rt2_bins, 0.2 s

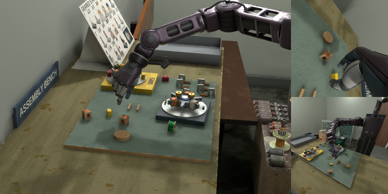R 602 -197 73, 25 -8 -96, 29 96 -1, 21, tips 13 16 104, 13 63 106, 5 36 62, -8 34 56, -18 33 50. Base. Camera 245 1136 734, 19 -88 -43, -97 -22 3

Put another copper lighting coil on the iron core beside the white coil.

0 161 142 124 126 123 84 189 128 128 128 128 128 128 128 128 128 128 128 128 128 128 128 128 128 128
